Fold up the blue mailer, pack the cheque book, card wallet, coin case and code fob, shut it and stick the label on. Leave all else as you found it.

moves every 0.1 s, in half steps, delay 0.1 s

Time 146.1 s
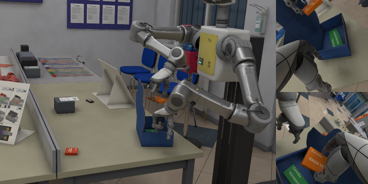C514 R532608659493599507421499439035t512513634i516581635m507548568r489547560e506534741 L537637618500600500555500417051t511495634i516403635m507453580r489456571e633604593

R503592501t500518498e506566494
R501588504t500518498e508566498
R501584504t500518498e510560497
R501584504t500518498
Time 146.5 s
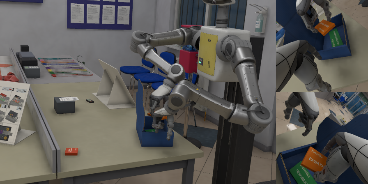C514 R532628658492599507422498437035t512513634i516581635m507548568r489547560e507548739 L537636618500600500555500417051t511495634i516403635m507453580r489456571e633604593

R501584502t500518498
R501580502t500518498e515558500
R501564504t500518498e512540498
R501544504t500518498
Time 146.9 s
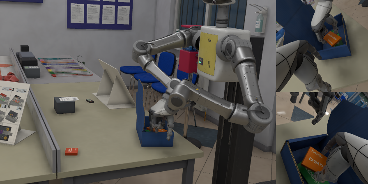C514 R532647658493599507422498437035t512513634i516581635m507548568r489547560e510561738 L537637618500600500555500417051t511495634i516403635m507453580r489456571e633604593

R503528503t500518498
R501518502t500518498
R501510502t500518498
Rt500518498
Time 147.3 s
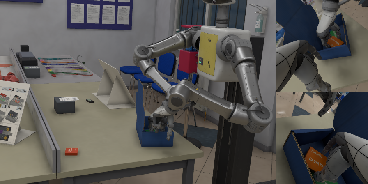C514 R532655658493600506422498437035t512513634i516581635m507548568r489547560e512566738 L537637618500600500555500417051t511495634i516403635m507453580r489456571e633604593

Rt500518498
Rt500518498
Rt500513498i501487498 L500494500
R501500504t500505500i500496500 L493476490
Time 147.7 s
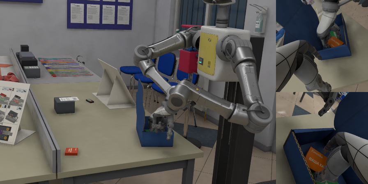C514 R532655658493600507422499437035t512513634i516581635m507548568r489547560e512566738 L537636618500600500555500417051t511495634i516403635m507453580r489456571e633604593

R501498504t500499500i500501500 L482456476
L472436465500498500500
Rt500499500 L466422459
Rt500499500i501500500 L464414455
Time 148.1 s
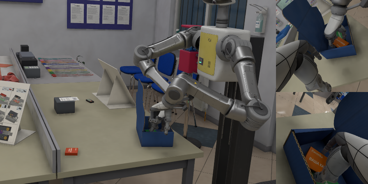C514 R532655658493600507422498437038t512512634i516583636m507548568r489547560e512566738 L532626611500600500556500417051t511495634i516403635m507453580r489456571e628600589

R501492502t499497500i500502500 L464414455
R501466502t499493500i500509500m500499504r500499503 L464414455500498500500e446458477
R501438502t499491500i500513500m500499507r500499506 L464416455
R503424503i500512500m500498508e485448500 L464416455498498501500
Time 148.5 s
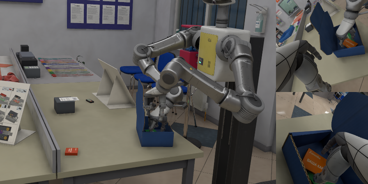C514 R532652658493600506422498437042t512509634i516586636m507548569r489546561e511565739 L525610602500600500556500417051t511495634i516403635m507453580r489456571e617590582

R503422503t499497500m500500507r500499506e485442500 L467418456498498501500
R499418503500496500500t500501500m500500505r500498505e485440505 L473430462
R498412501500490500500r500498504e483434512 L478446471
R495404504502480499500m500500502e481424521 L487468485
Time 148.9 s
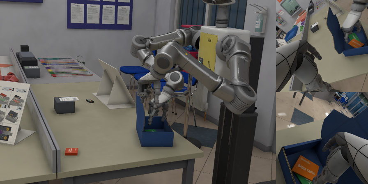C514 R532633658492600506424498435053t511503634i516598636m507547578r489544569e508553740 L517592591500600500557500418051t511495634i516403635m507453580r489456571e607579579

R493398504502472499500t500501500r500500501e481414531
R491392505500468500500e480406542 L503496503
R491390505500464500500e486408547
R491388505500464500500e493406549
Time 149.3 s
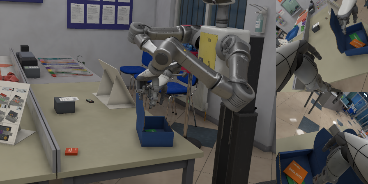C514 R530614658491600505437498423052t511504634i516598636m507547580r489544571e504534746 L515590590500600500557500418051t511495634i516403635m507453580r489456571e604576578

R489388504499464498500e498410551 L501498504500498500500
R489388504499464498500e504410551
R489388506499466498500e511408549
R489390506500466500500
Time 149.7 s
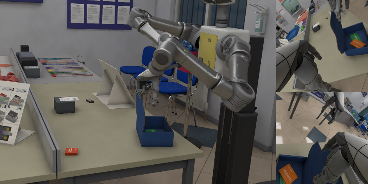C514 R527587658490600502463498407052t511504634i516598636m507547580r489544571e503514757 L515590590500600500558500419051t511495634i516403635m507453580r489456571e605576578

R490392503500466500500
R492406502500470500500
R493428504499478498500
R497460503499488498500
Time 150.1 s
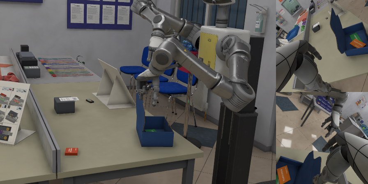C514 R526567659490599500484498401052t511504634i516598636m507547580r489544571e508496767 L516590590500600500558500419051t511495634i516403635m507453580r489456571e605577578

R499486503500496500500
R501498504
hold
hold
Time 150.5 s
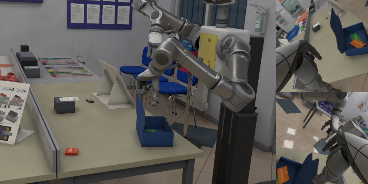C514 R525562659490600499490498401052t511504634i516598636m507547580r489544571e509492769 L515590590500600500558500419051t511495634i516403635m507453580r489456571e605577578

hold
R501500504 L503496503
R502500506
R502500506
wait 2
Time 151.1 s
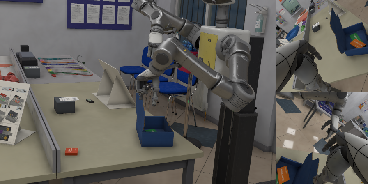C514 R525562659490600499489498401052t511504634i516598636m507547580r489544571e509492769 L516589590500600500558500419051t511495634i516403635m507453580r489456571e605577578

hold
B501497500
B503488502
B506475504
B510463505
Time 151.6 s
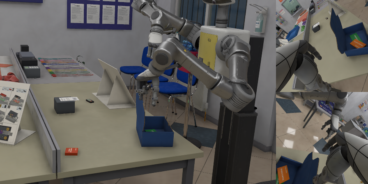C514 R525563660490600500490499401052t511504634i516598636m507547580r489544571e508492771 L515590591500600501558500419051t511495634i516403635m507453580r489456571e604577580

B513453506
B514445508
B515441509
B516440509
